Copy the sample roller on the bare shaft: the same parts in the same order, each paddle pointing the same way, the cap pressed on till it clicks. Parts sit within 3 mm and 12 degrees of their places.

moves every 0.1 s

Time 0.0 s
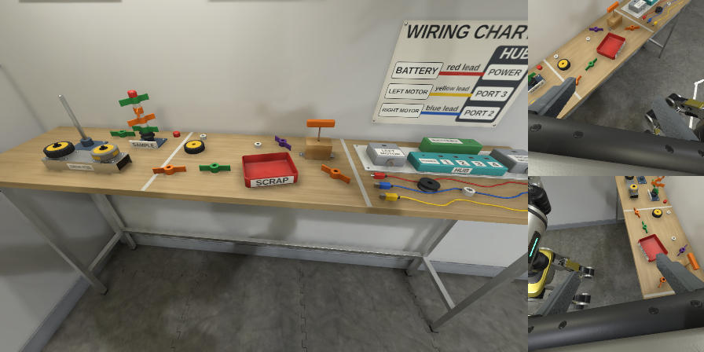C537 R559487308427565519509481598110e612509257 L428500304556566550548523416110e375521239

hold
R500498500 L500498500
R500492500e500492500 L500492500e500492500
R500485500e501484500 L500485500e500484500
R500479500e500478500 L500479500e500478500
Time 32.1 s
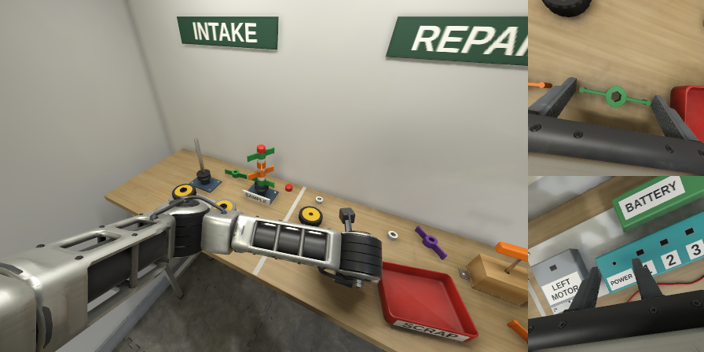C537 R701602265522593529578500438046e629539211 L545620322517588544593500464095e465572311

R524507454502501498500 L500502500500500500460
R513511452503501497500 L500501500500500500490
R502514453503501496500 L500501500500500500490
R490515456504500496500 L500501500500500500490
R481516462505500496500
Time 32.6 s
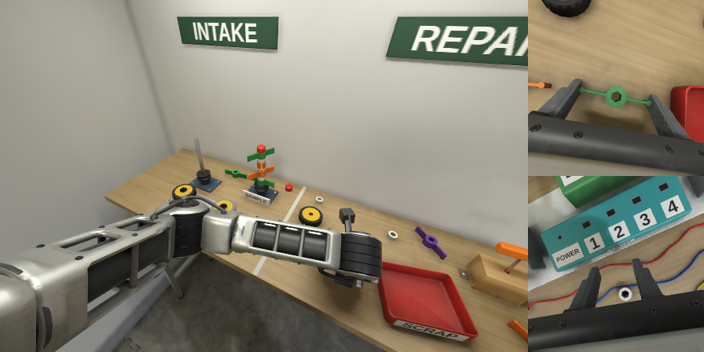C537 R703609241529589534578499437046e626534198 L545620322517588544593500464094e465572311

R480512471504501497500e490479471
R484508482503501498500
R492504493
R497502497
hold
hold
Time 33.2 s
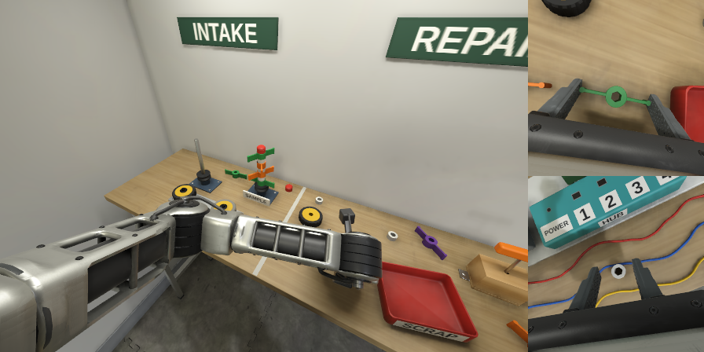C537 R697612233532587537577500436046e623527188 L545621322517588544593500464094e465572311

hold
hold
R501500501
hold
R500500501
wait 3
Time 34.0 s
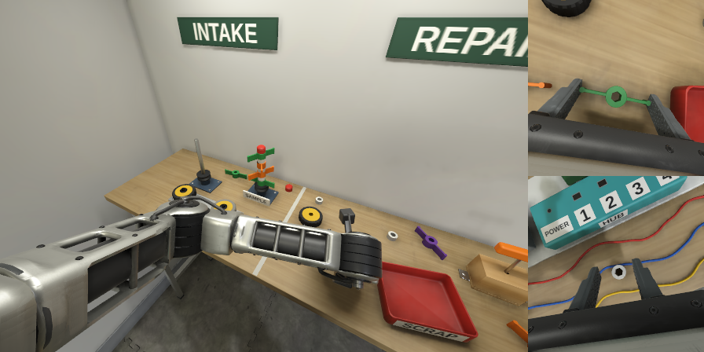C537 R697612234531587537577500436046e623528189 L545621322517588544593500464094e465572311

R500508500 L495491504
R500516500 L489480510500501500500
R500518500 L481472518
R500515499500501500500 L473470523500501500500
R500510500 L467473526500501500500
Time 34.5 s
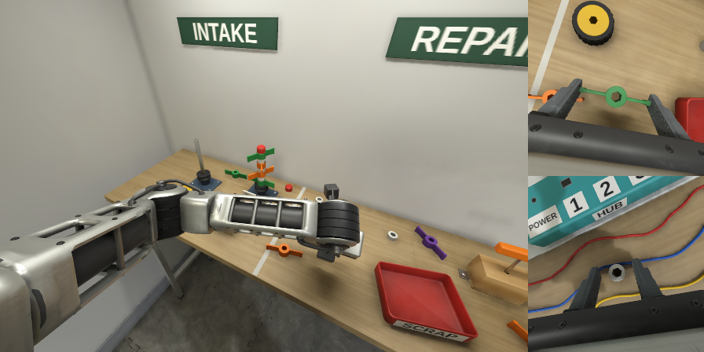C537 R697620234531587537576500436046e624531191 L535609330518588544593500462094e456567316

R500505500500500500460 L463477528500501500500
R500503500500500500460 L462479528500501500500
R499502500500500500468 L461481528500501500500
L461482528500501500500
L461482528500501501500
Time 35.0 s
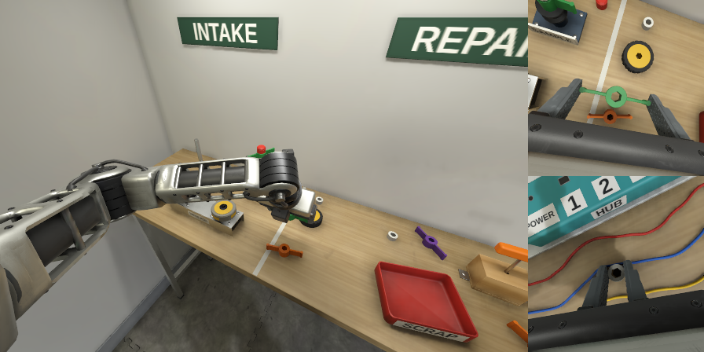C537 R697621234532587537576500436023e625531192 L514598346519588544592500460094e434559318

L461482528500501501500
L460483528500501500500
L460484528500501500500
L460484529500501500500
L461483529
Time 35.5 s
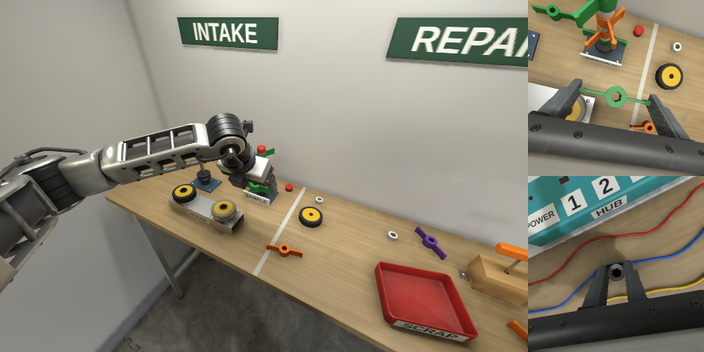C537 R697620234532587537576500436023e625531192 L492588361520588543591500458094e416552314

L461483529500501500500
L461484528
L460485529500501500500
L460484529
L461484529
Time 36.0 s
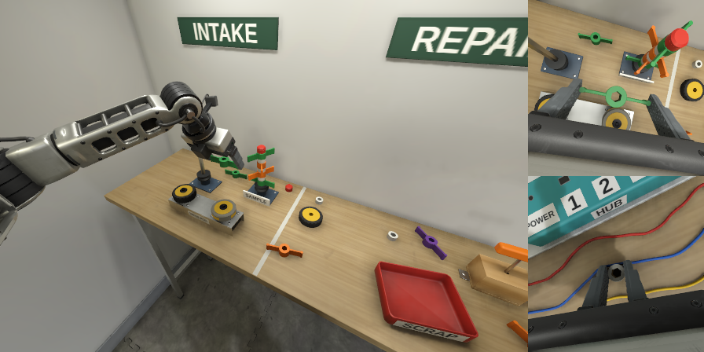C537 R697620234532587537576500436023e625531192 L470580376521588543590499456094e405546309

L461485530500501501500
L462486531
L463488531501501500500
L467490530501501500500
L475493525
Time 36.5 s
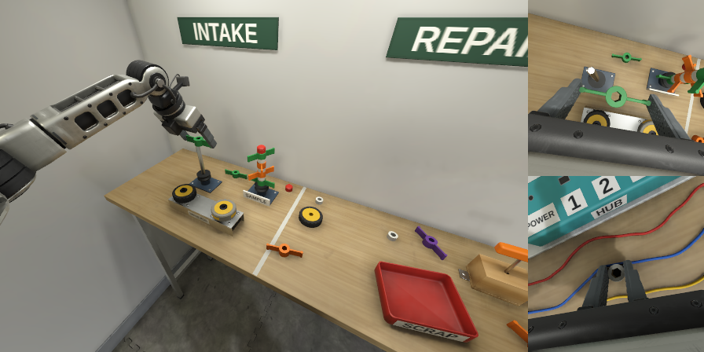C537 R697620234532587537576500436023e625531192 L451573393522588542589499454094e403543308

L484496518500501500500
L492498510
hold
hold
hold
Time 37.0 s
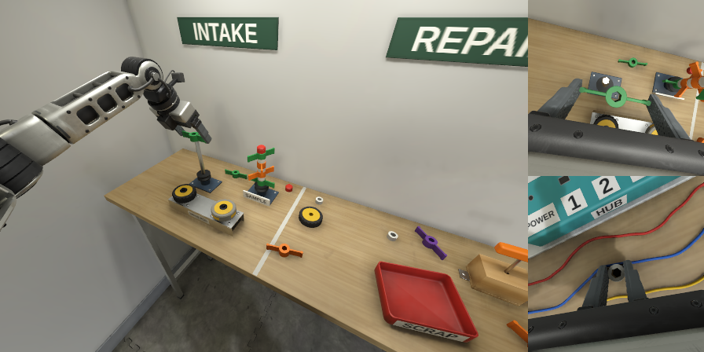C537 R697621234532587537576500436023e625531192 L447572396522588542589500454094e405542310

L498501510
L496502519500499501500
L497503516
L499504509
L499506504
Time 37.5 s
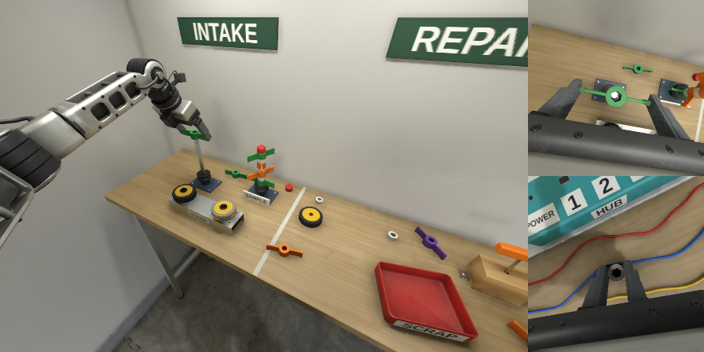C537 R697621234532587537576500436023e625531192 L446574402521588542589500455094e410541313

L500507501
L501507500
L501507500
L500515500
L500524500
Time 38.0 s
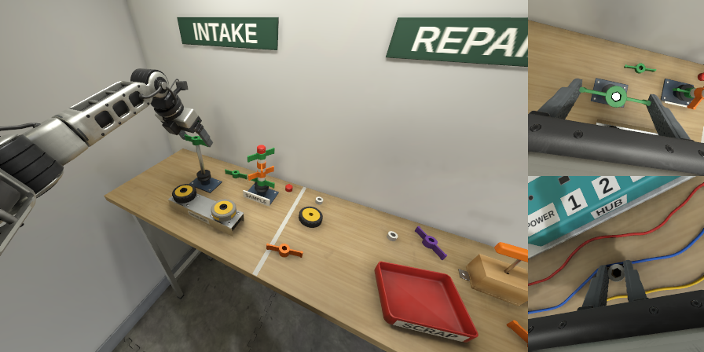C537 R697621234532587537576500436023e625531192 L446580403521588542589500455094e410543313

L500533500
L500537500
L500539500
L500539500
L500536500
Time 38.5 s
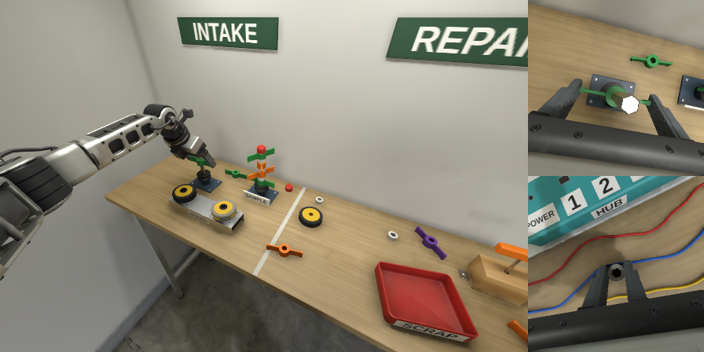C537 R697620234532587537576500436023e625531192 L446601403521588542589500454094e411551311

L500530500
L500521500
L500513499
hold
L500501500
L500501500
hold
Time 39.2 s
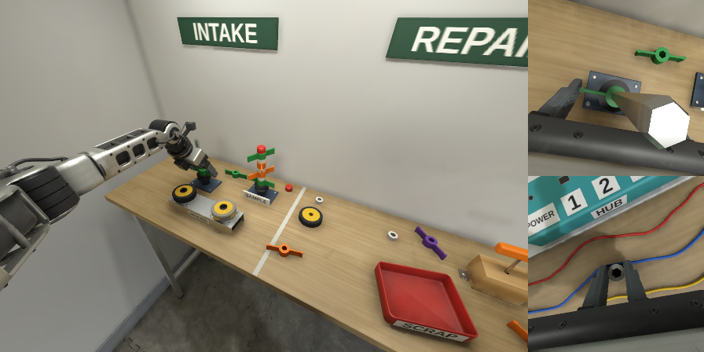C537 R697621234532587537576500436023e625531192 L446609403521588542589500454094e412555311

R500500501 L500501500500500500516
R502491506499498501500
R503480514499497502500 L500498499
R501471525498496502500 L499490493
R497468535498495502500 L498483484499500501500
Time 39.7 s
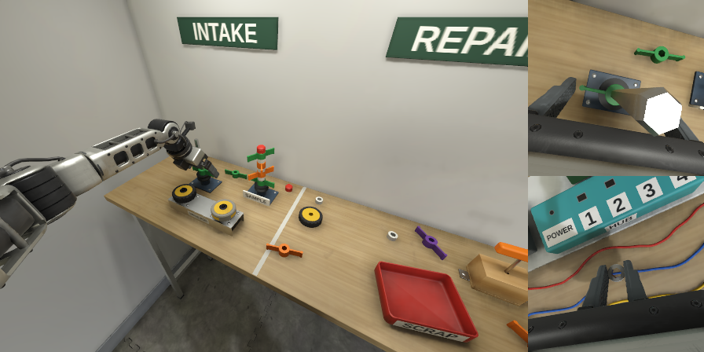C537 R698613240528589537579500439023e625530192 L446607401521588542589500455110e410554310

R491471540498495501500 L503480473498500501500e476486488
R485477543499496501500 L511479465498499501500e476487487
R479481545500497500500 L517480460497499501500
R475484544500497500500 L520481459497500501460
R470487541500497500500 L522482460497501501460
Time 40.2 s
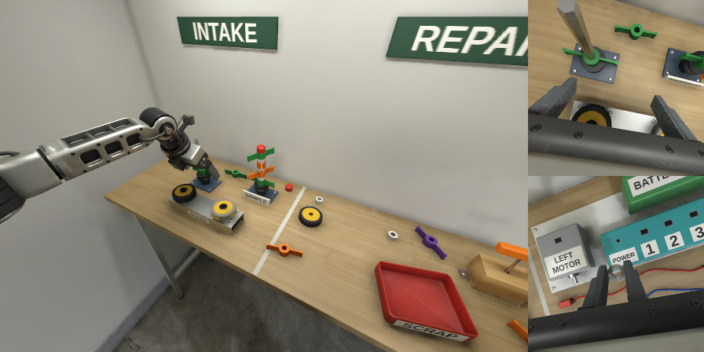C537 R688600263524590537583500445023e625530194 L452596383519590539589501455093e399548303

R465489538500497500500 L524484460497501501460
R461490535500497500500 L525485459497500501480
R459490532501498500500 L525486459497500501500
R457489529501498500500 L525486460497501501500
R455489526501498500500 L526486460497501501500
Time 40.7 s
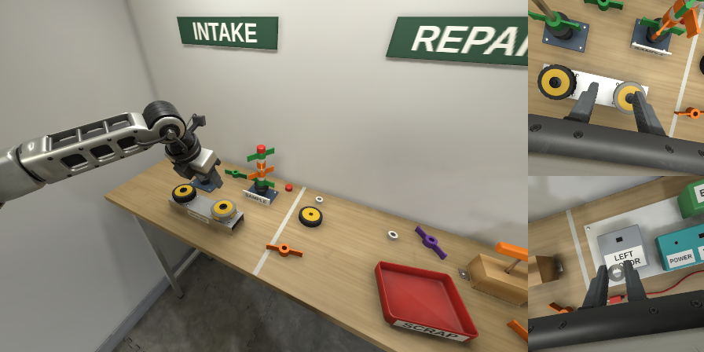C537 R667594281523589538586500449023e626530195 L465588361517592535589501455050e396546301

R453489522501498500500 L526486461497500501500
R452488520501498500500 L524488463497500501500
R452487518501498500500 L519491471
R451487516501498500500 L514493480
R451487516501498500500 L507497489499501500500
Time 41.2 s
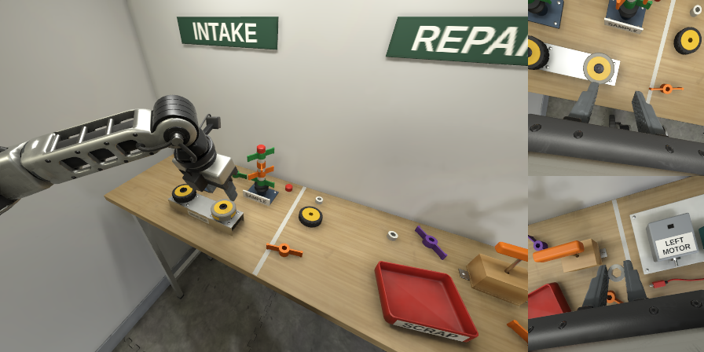C537 R641587292523588541588500452023e626531197 L476582343516593532589500455050e400546305

R451488515501497500500
R451488515 L500500500499500500500
R450487515500498501500
R450488515500498500500e505513531
R451488516500498500500e504512535
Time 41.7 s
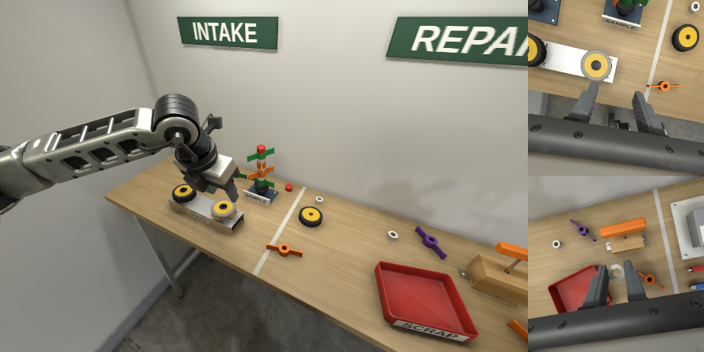C537 R614580299521588543589500455023e628538209 L477582343516594531589500454050e400546305

R451488516501498500500
R451489515500497500500
R450488515
R450487515500498500500
R450488515500498500500
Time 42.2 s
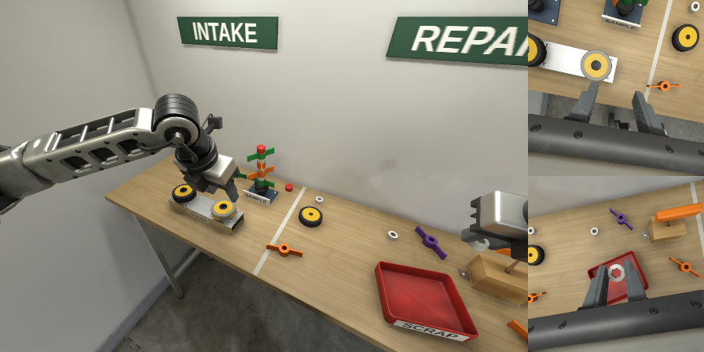C537 R586573308520588544591500459023e626545235 L477582343516594531589500454050e401546305

R451489515500498500500e481500554
R452489514500498501500e480487549
R455489513500498501500e482477541
R464491510500498500500e483476532
R475493507e486481522
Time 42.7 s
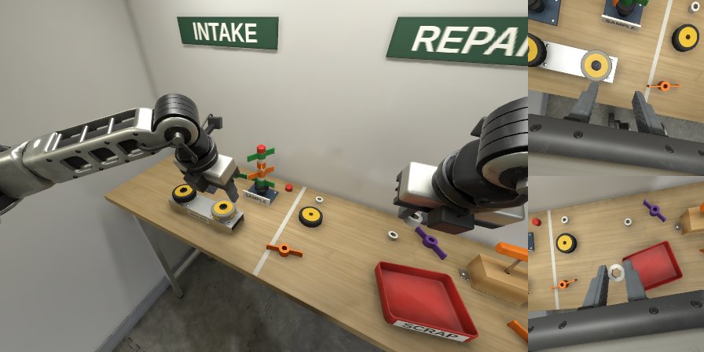C537 R562568315518588545593500462023e615538260 L477582343516594531589500454050e401546305

R487497504e494490510
hold
hold
hold
R500500499500499500500
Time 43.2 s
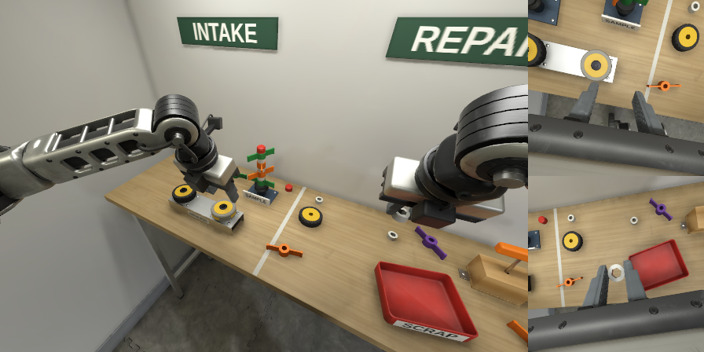C537 R559567316518588545593500463023e613535263 L477582343516594531589500454050e400546305

hold
R500500500 B500500503
B500500509
B500500519
B500500530
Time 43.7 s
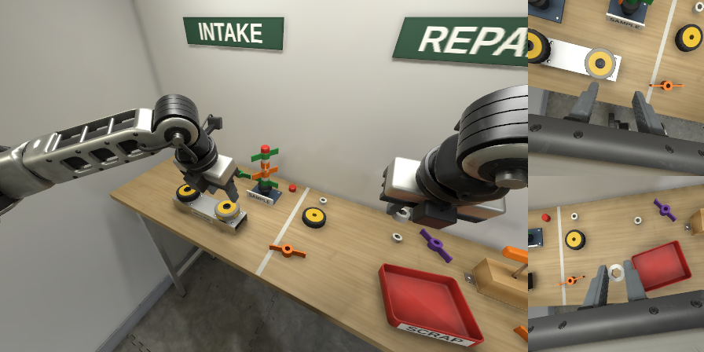C537 R559567315518588545593500463023e613535264 L477582343516594531589500454050e400546304

B500500540
R499500500 L499500500 B500500548
B500500556
R499500501 B500500563
B500500569
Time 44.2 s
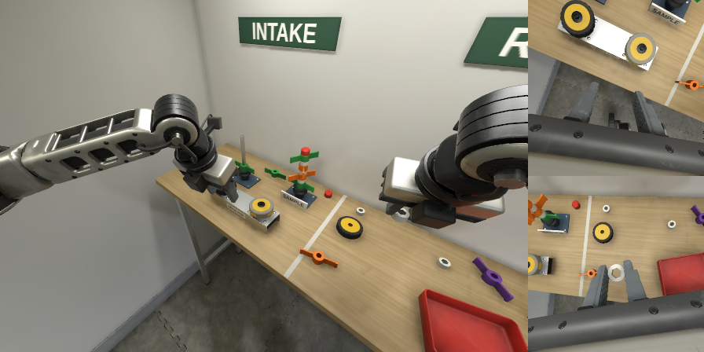C537 R559567316518588545593500463023e613535263 L476582343516594531589500454050e400546305

B500500574
L499500500 B500500577
B500500579
B500500579
B500500579
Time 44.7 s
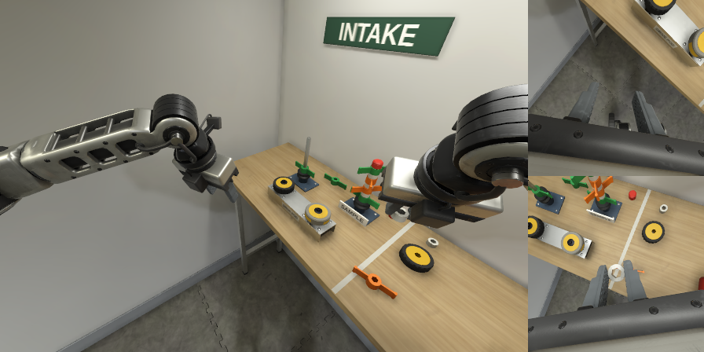C537 R559567316518588545593500463023e613535263 L476582343516594531589500454050e400546305

B500500577
B500500573
B500500568
B500500562
B500500555
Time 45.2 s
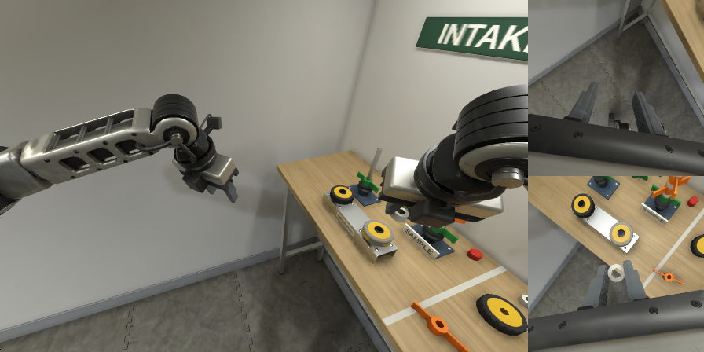C537 R559567316518588545593500463023e613535263 L476582343516594531589500454050e400546305

L501500500 B500500547
B500500539
R501500499 B500500529
L501500500 B500500519
B500500508
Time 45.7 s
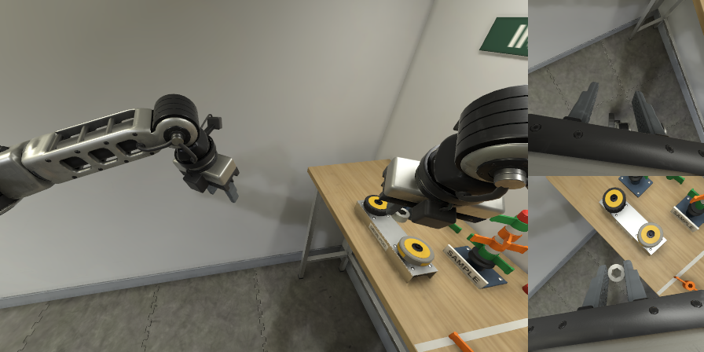C537 R559567316518587545593500463023e614535263 L477582343516594531589500454050e400546305

R501500500 L501500500 B505500502
B517500499
B530500500
B542500500
B552500501
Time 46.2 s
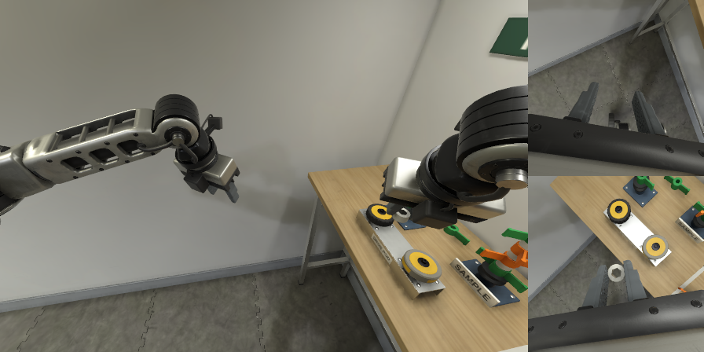C537 R559567316518587545593500463023e614535263 L477582343516594531589500454050e401546306

B559500501
R500501501 B562500500
B561500500
B558500500
B551500500
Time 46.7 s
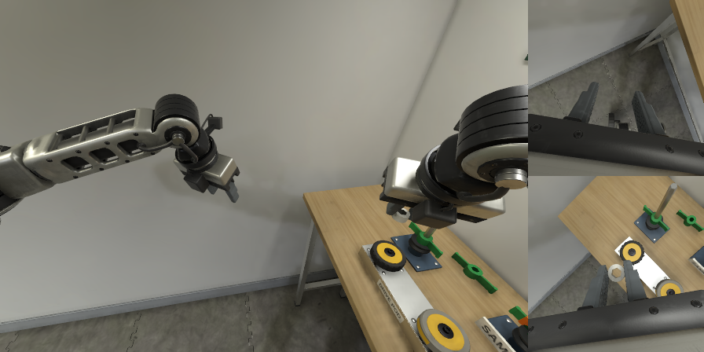C537 R559567315518588545593500463023e614535262 L477582343516594531589500454050e400546305

B542500500
B531500501
B518500500
B506500498
B499500491
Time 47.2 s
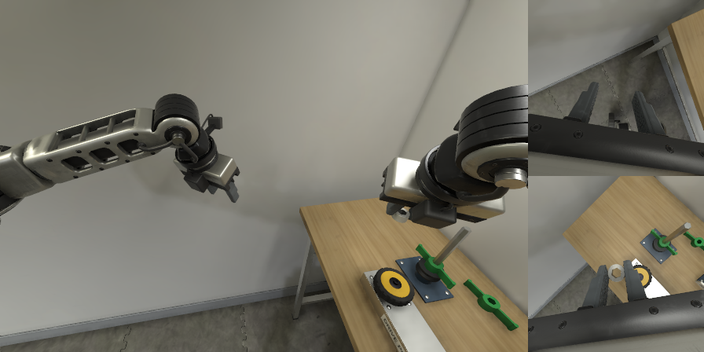C537 R559567315518588545593500463023e613535262 L477582342516594531589500454050e400546305

B498500481
R501500500 L501500500 B500500468
B501500457
R501500500500501500500 B501500447
L501500500 B500500440
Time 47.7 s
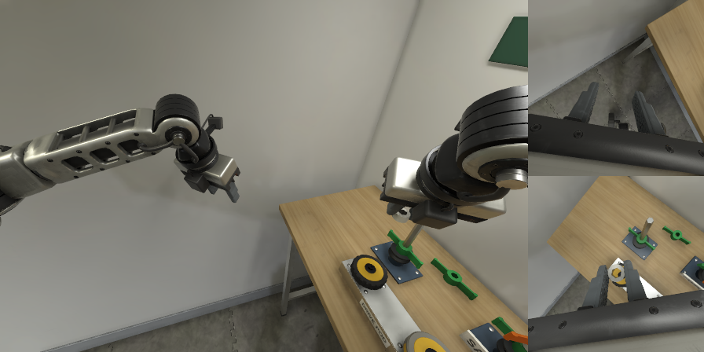C537 R559567315518588545593500463023e614535262 L477582343516594531589500454050e401546305

R501500499 B500500433
B500500428
B501500424
B500500423
B500500423
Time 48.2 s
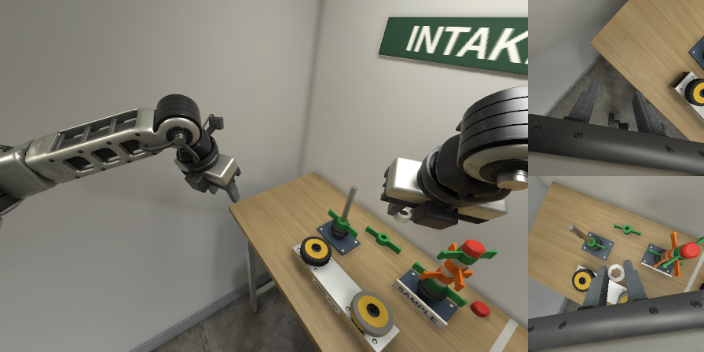C537 R559567315518587545593500462023e614535262 L477582343516594531589500454050e401546306

B500500426
B500500430
L500500500 B500500436
B500500443
B500500452
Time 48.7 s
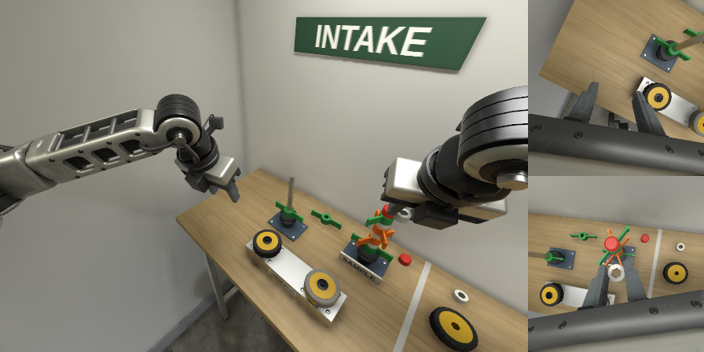C537 R559567315518587545593500463023e614535262 L477582343516594531589500454050e401546306

R499500500 L499500500 B500500463
B500500474
B500500486
R499500501 L499500500
hold
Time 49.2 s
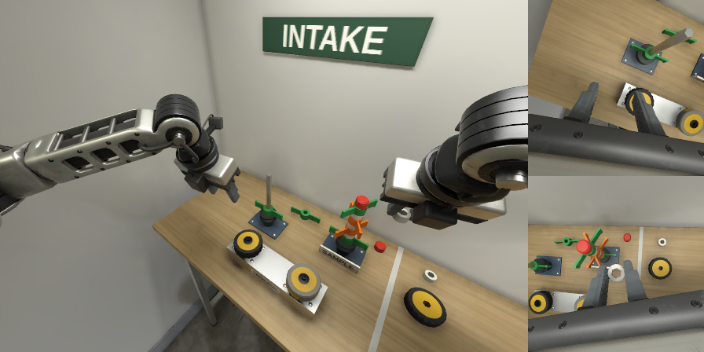C537 R559567315518587545593500463023e613535263 L477582343516594531589500454050e401546306

hold
hold
hold
R492500505500495500500
R484500511500490500500
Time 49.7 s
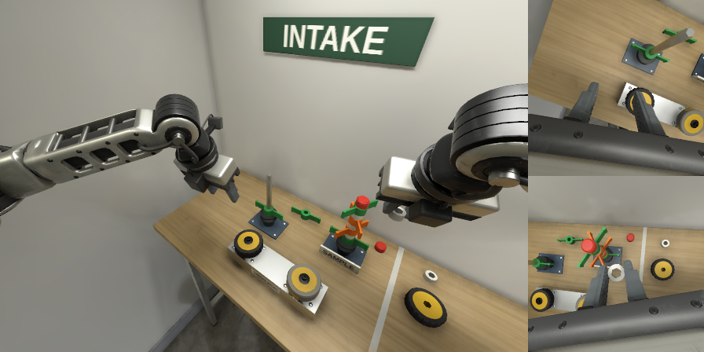C537 R557567317516587546594500467023e613535264 L477582343516594531589500454050e401546306

R477500516500486500500
R472499519500483500500
R470500520500482500500
R470500521501482500500
R470501521501481501500
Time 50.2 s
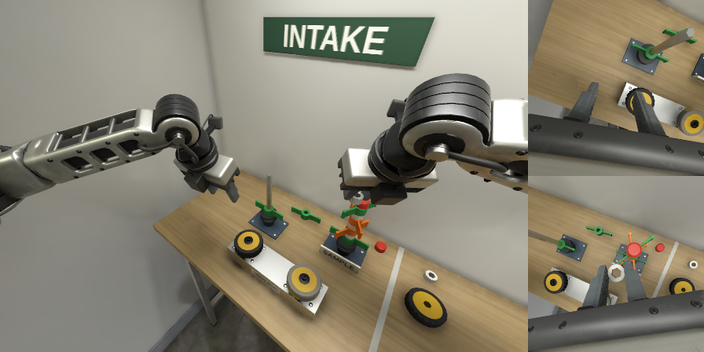C537 R543567326503588548600499495023e606536271 L477582343516594531589500454050e401546306

R470501521501481501500
R471502521500481500500
R472504521500482500500
R472504522501482501500
R472504522501481501500
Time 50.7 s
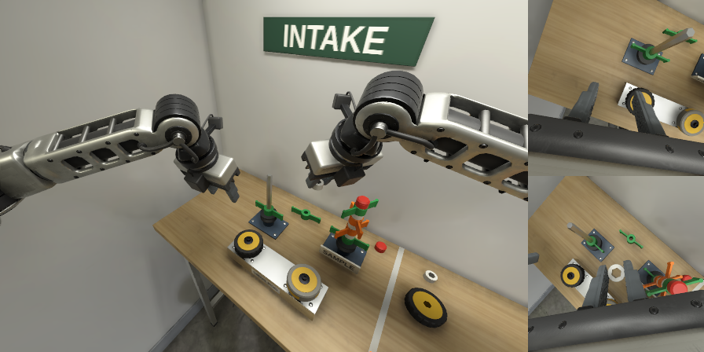C537 R525569339483587546594500534023e597537279 L477582343516594531589500454050e401546306

R472504521501481500500
R472505521500482500500
R473505521500482500500
R475504520501483500500
R480503515501486500500
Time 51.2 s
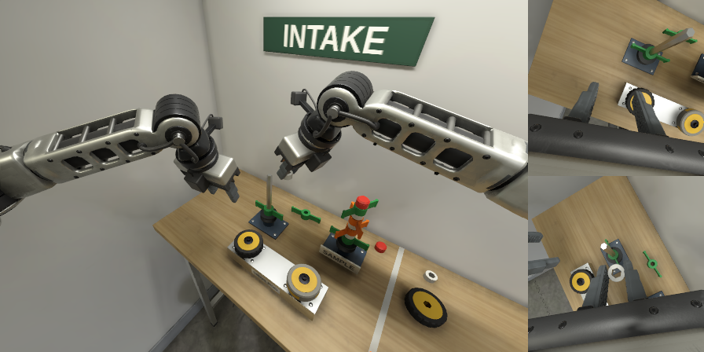C537 R511571350470587538578500563023e584539285 L477582343516594531589500454050e401546305

R486502510500490501500
R493501506
hold
R500500500501500500500
hold
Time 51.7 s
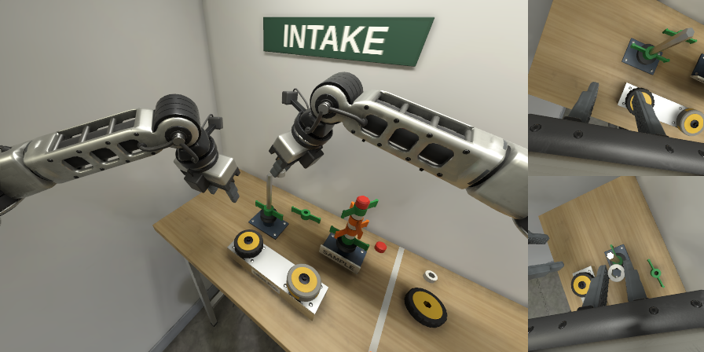C537 R508572352466587536574500568023e580539287 L477582343516594531589500454050e401546306

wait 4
R500499499
hold
hold
hold
R491501507
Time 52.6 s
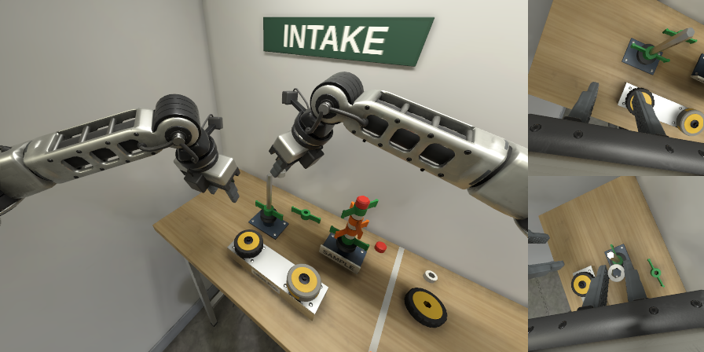C537 R508572352467587536574500567023e581539287 L477582343516594531589500454050e401546306

R483502513499499499500
R484504511
R491506506
R497507502
R499507500
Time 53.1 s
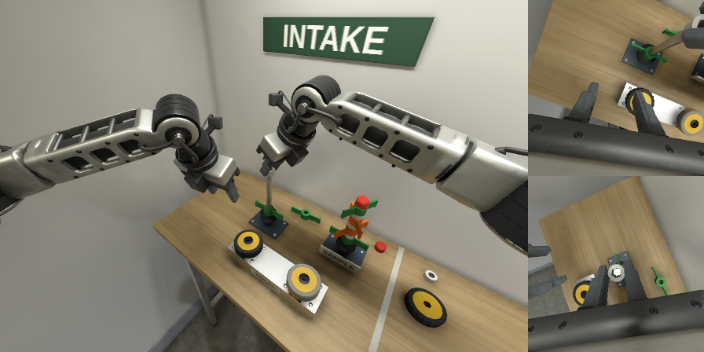C537 R502574356467588535573500568023e573539289 L477582343516594531589500454050e401546306

R500508500
R500510500
R500519500
R500529500
R500537500
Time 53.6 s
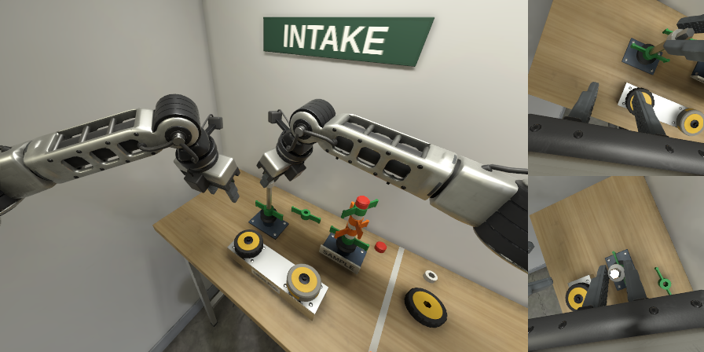C537 R502585356467588535573500568023e573544289 L477582343516594531589500454050e401546305

R500541500
R500539500
R500534500
R500524500
R500514500
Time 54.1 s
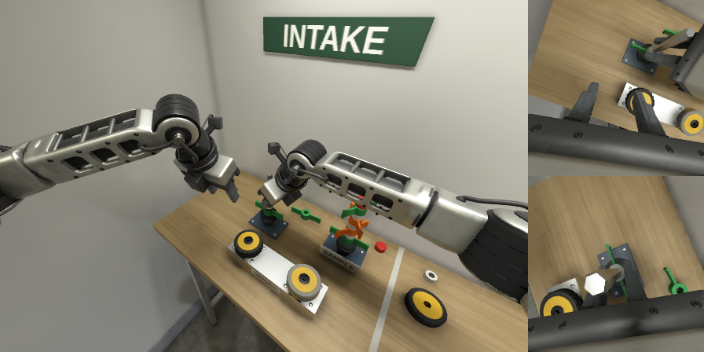C537 R502603356467588535573500568023e572553287 L477582343516594531589500454050e401546305

R500506500
hold
hold
R500500500500500500523
hold
hold
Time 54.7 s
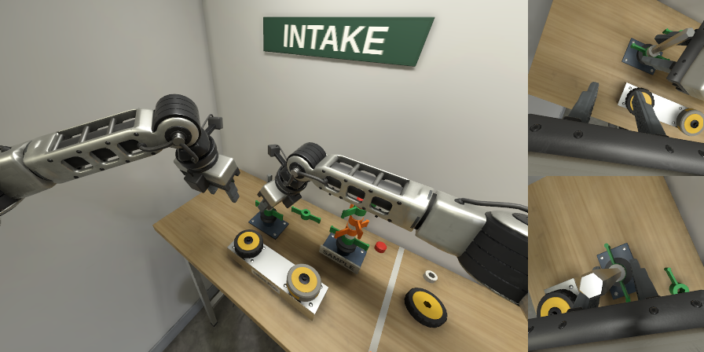C537 R502603356467587536573500568046e572554287 L477582343516594531589500454050e401546305

hold
R503495496500501500500
R509486489500504500500
R516476482500507500500
R522468477500509500500
